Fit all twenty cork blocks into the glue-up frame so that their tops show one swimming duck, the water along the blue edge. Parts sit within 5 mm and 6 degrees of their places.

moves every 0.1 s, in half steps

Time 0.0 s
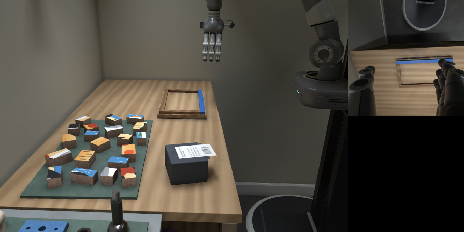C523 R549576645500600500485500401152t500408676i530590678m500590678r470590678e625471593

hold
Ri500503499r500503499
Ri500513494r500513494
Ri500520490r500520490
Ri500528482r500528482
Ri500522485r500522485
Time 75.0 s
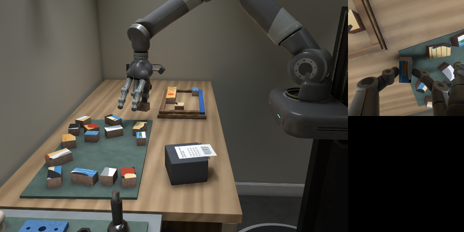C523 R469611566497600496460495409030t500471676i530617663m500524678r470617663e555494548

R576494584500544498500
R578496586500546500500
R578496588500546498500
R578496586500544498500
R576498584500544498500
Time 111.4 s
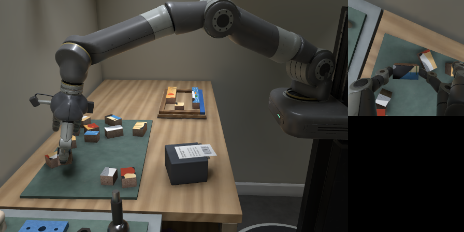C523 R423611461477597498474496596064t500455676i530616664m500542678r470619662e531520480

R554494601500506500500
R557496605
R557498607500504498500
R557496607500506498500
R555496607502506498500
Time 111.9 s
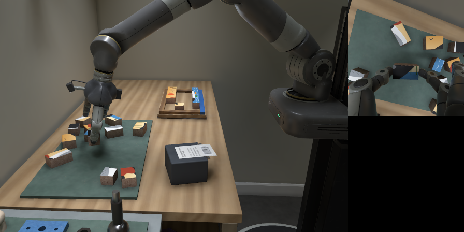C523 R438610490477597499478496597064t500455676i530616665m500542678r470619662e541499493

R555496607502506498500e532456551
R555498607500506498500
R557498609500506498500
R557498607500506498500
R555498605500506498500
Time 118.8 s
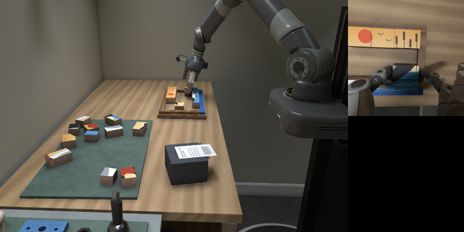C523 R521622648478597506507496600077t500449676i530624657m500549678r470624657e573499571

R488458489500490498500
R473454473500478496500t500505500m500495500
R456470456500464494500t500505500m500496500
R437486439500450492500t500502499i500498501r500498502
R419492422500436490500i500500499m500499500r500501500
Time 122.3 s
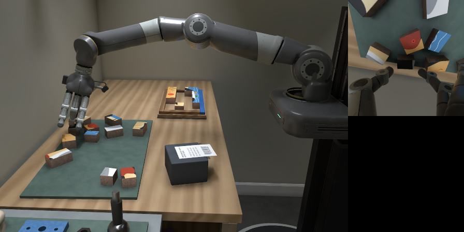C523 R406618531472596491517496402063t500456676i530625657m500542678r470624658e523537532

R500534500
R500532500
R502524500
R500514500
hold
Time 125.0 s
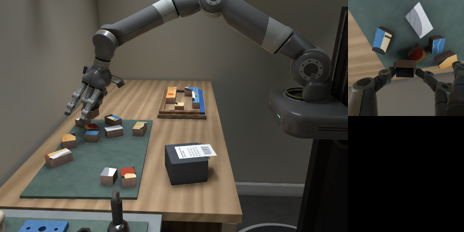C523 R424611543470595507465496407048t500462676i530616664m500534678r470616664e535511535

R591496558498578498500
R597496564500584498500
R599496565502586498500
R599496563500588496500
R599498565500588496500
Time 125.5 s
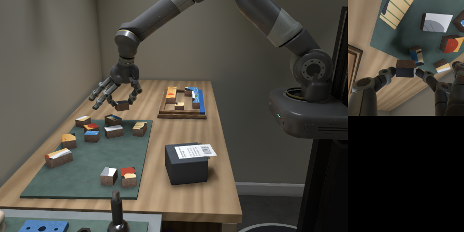C523 R451610561484596525408495462048t500463676i530616664m500534678r470616664e545495526

R601500569500588496500
R601500569500588498500
R599500567500588498500
R599502569500588496500
R597504568500588496500
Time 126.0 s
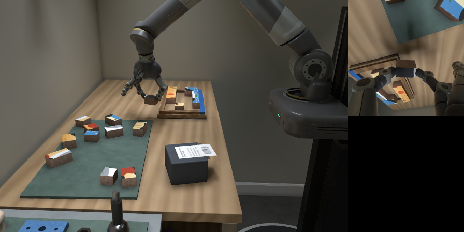C523 R479610580508596528410495543048t500463676i530616664m500534678r470616664e549491524

R599504569500588496500
R599504569500588498500
R601506571500588498500
R595506568500584498500
R583504560500574498500
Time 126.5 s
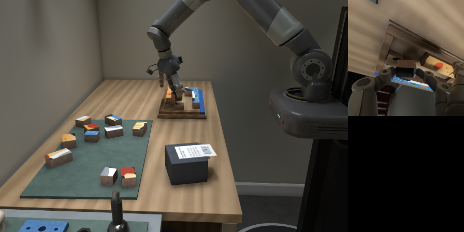C523 R504611597526596514464496593048t500463676i530616664m500534678r470616664e549493531

R568502547500558498500
R552502536500542498500
R535502526500530500500
R521502515500518500500
R510500506500508500500
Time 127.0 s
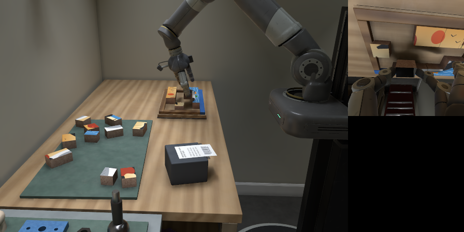C523 R517612606529596503502496600048t500463676i530616664m500534678r470616664e549494537

R504500502
hold
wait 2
R500504500
R500508500
R500520500
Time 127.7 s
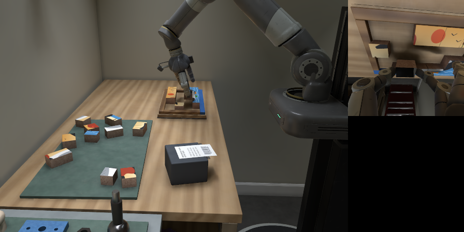C523 R518612606529596503503496600048t500463676i530616664m500534678r470616664e549495537

R500530500
R500532498
R500526498
R502520500
R504516500
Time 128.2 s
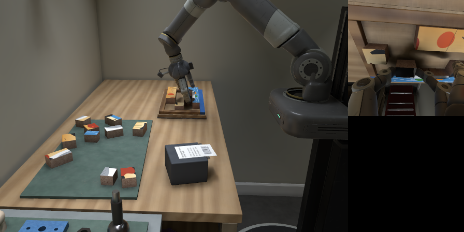C523 R518620606530595503503496600048t500463676i530616664m500534678r470616664e547498539

R504510500
R502506500
R500502500
hold
hold
hold
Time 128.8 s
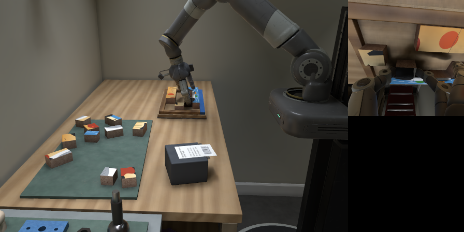C523 R518621606529596503503496600048t500463676i530616664m500534678r470616664e546499539

R500500500t500501500m500499500
R500502500t500501500m500499500
Rt500498500m500502500
Rt500497500m500503500
Rt500495500m500504500
Rt500495500i500502498m500505500r500502498
Ri500505496r500505496
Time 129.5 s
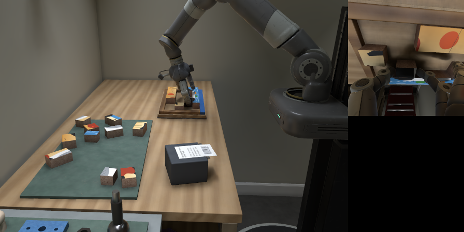C523 R518622606529596503503496600056t500459676i530616664m500538678r470616664e546499539

Rt500498500i500507495r500507495
Rr500506495
Ri500504497r500504497
Rr500502498
hold
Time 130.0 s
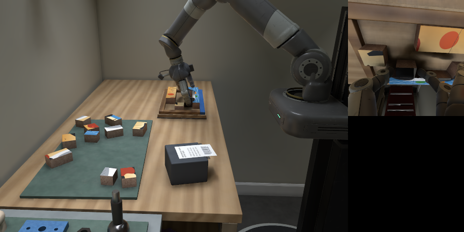C523 R518622606529596503503496600060t500457676i530624658m500540678r470624657e546499539

Ri500501499
Rr500503497
R494484498500498500500
R488460493500492500500
R471454483500478500500
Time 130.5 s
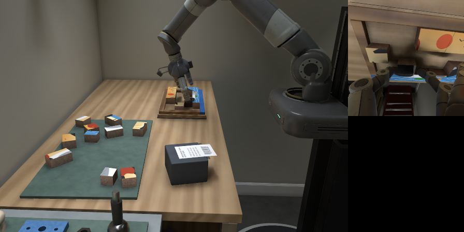C523 R517618606529596504500496600060t500457676i530625657m500540678r470622659e547497538

R449468472500462500500
R422482458500444500500
R402490450500430500500
R392494443500422500500
R391494441500420500500
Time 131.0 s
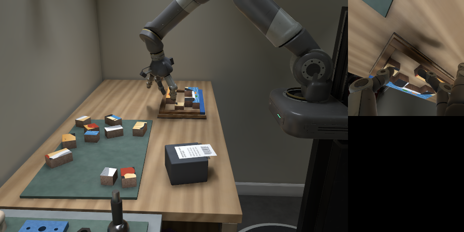C523 R492612593521596520441496580060t500457676i530625657m500540678r470622659e546495530

R390496443498420502500
R390496443498418502500
R392498445500420502500
R390500443500420502500
R390502443498418502500
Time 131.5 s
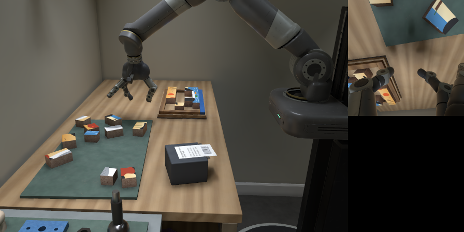C523 R461611577501596528401497515060t500457676i530625657m500541678r470622659e542498526

R392504447498420502500
R392506447498420502500
R390508447498420502500
R390510449498420502500
R390512449498418502500
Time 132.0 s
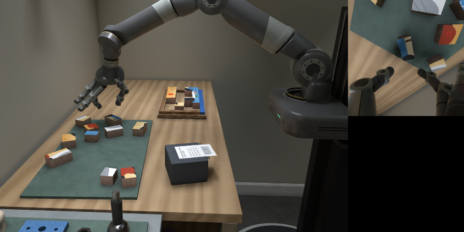C523 R431613562483597519419498441060t500457676i530625657m500541678r470622659e534510530

R398512453498426502500
R412510460498436504500
R429508471498450504500
R449506480500464502500
R467506486500476502500
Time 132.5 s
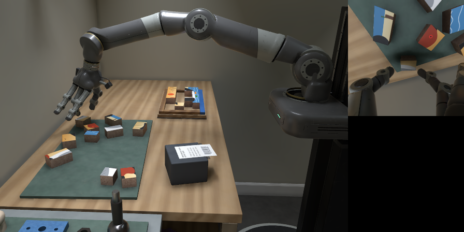C523 R411616552476597508457497410060t500457676i530625657m500541678r470622659e525532532

R480504491500486502500
R492502498500494502500
R496500500
hold
hold
R500502500
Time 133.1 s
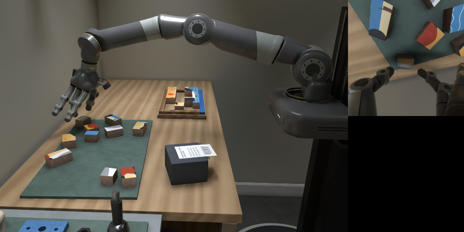C523 R409616551475596507461496408060t500457676i530625657m500541678r470622659e523536532

R500514500498500500500
R502528500
R502534502
R500530500500498500500
R500522500
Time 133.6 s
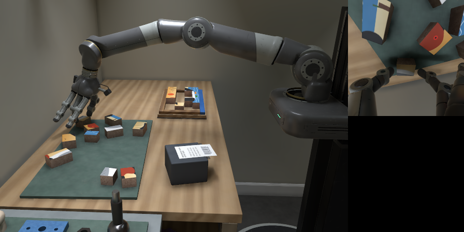C523 R409622551475597506462496408060t500457676i530625657m500541678r470622659e523539532

R500516500
hold
hold
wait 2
Rt500504500m500496500r500502498
R500500500t500505500m500495500
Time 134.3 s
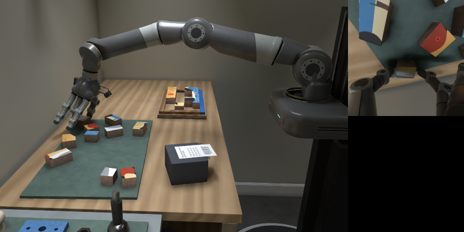C523 R409625551475597506462496408059t500457676i530625657m500540678r470622659e523540532

Rt500505500m500495500
Rt500505500m500495500
Rt500505500m500495500
Rt500505500m500495500
Rt500501500m500499500
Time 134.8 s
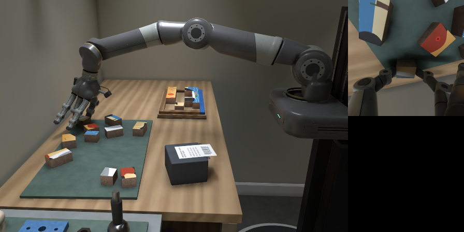C523 R409625551475597506462496408047t500464676i530625657m500534679r470621660e522540532

Rt500502499i500498502m500496499r500502498
R500498500i500496504r500500499
R500484500t500503499i500495504m500495499r500499500
R502466500500502500500i500497503m500496499
R508450504500506500500
R516446511500512500500i500497503r500504497
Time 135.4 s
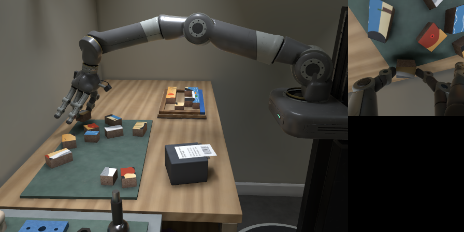C523 R410618552475597506460496408046t500464676i530621661m500533678r470615665e524536532

R531456525500524500500i500498502
R550472540498540500500i500499501
R571484557498556500500
R587490570500568498500
R593494572500572498500e536438504
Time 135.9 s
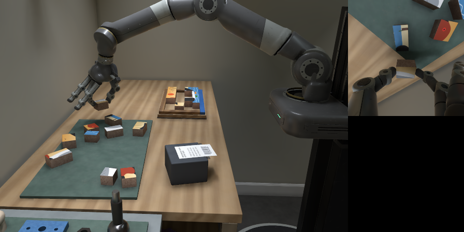C523 R428611567480596517421495439046t500464676i530619662m500533678r470620662e532516534

R591496572500572498500e532450503
R591496574500572498500
R591496574500574498500
R591498574500574498500
R589498574500572498500
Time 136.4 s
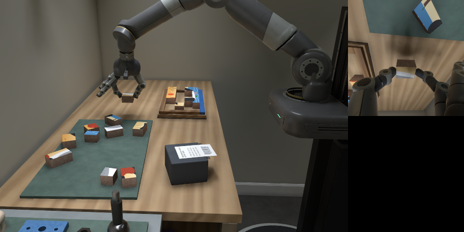C523 R453610587496597526400494504046t500464676i530619662m500533678r470620662e540504535

R591500576500574498500
R591500574500574498500
R591502574500572498500
R589502574500572498500
R591502576500572498500
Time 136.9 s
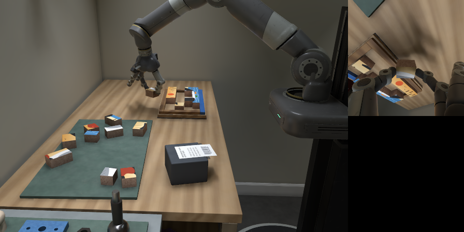C523 R479610608514597522427495568046t500464676i530619662m500533678r470620662e542503539

R591504576500572498500
R591504576500572498500
R589504576500570500500
R581504568500562500500
R568504555500552498500
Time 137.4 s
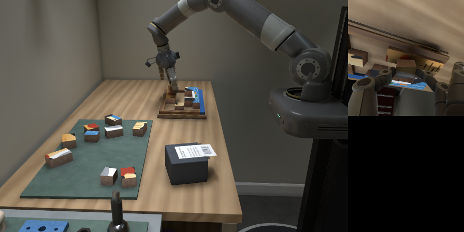C523 R502611627524597509483495598046t500464676i530619662m500533678r470620662e545507550

R550504542500540498500
R535502530500528500500
R521500519500516500500
R512500511500508500500
R506502504500504500500
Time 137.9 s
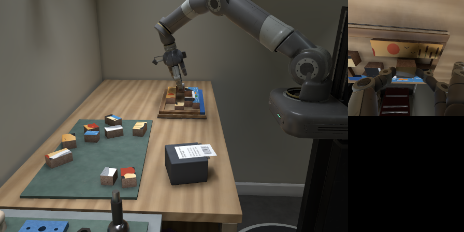C523 R510612633526597504503495600046t500464676i530619662m500533678r470620662e546510556

R502500500
hold
hold
R500504500
R500510498
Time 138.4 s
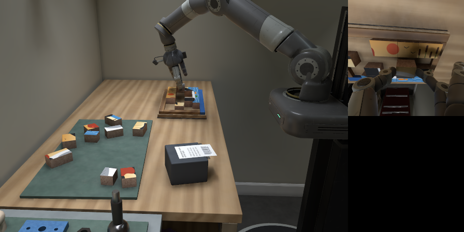C523 R510612633526597504503495600046t500464676i530619662m500533678r470620662e546510556

R500520498
R498530500
R500532502
R500526500
R498520498
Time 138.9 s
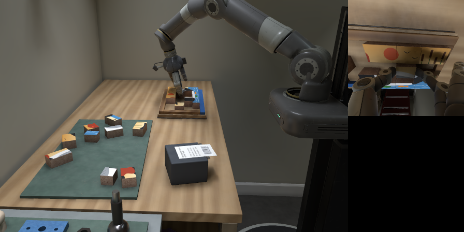C523 R510620633526596504503496600046t500464676i530619662m500533678r470620662e544513557

R496516500
R496510500
R498504500
R500502500
hold
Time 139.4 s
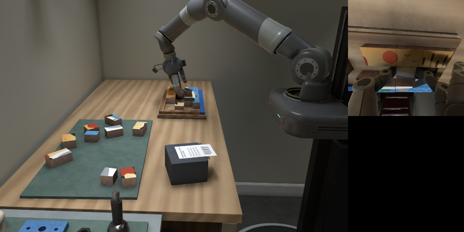C523 R509622633526597504503495600046t500464676i530619662m500533678r470620662e544515557

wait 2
Rt500502500m500497499
R500502500t500501500m500499500
Rt500499500m500501500
Rt500498500m500502500
Rt500496500m500504500
Rt500495500m500505500
Ri500503498m500505500r500502498
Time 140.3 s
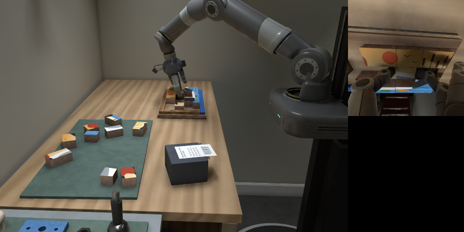C523 R509622633526597504503495600054t500460676i530619662m500538678r470620661e544515557

Ri500504496r500504497
Ri500505496r500504496
Ri500505496
Rr500503497
hold
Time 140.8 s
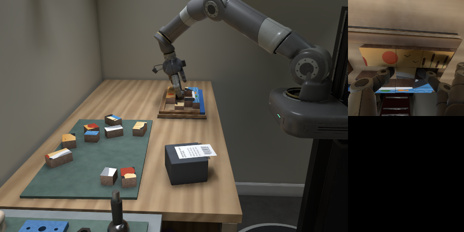C523 R509622633526597504503495600058t500458676i530624658m500540678r470624658e544515557

hold
R494474492t500495500m500505500
R487450483500498502500t500493500m500507500
R474452465500496504500
R460472446500496506500
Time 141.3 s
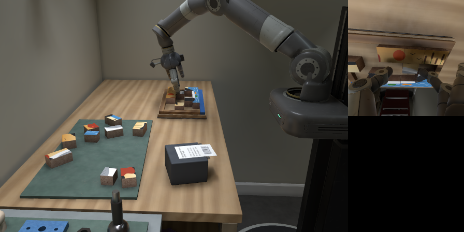C523 R505614628523597504501495600070t500453676i530624657m500546678r470624657e545510554

R439488425500494508500
R428492411500492508500
R424494402500492508500
R424494402498492510500
R426496405498492510500
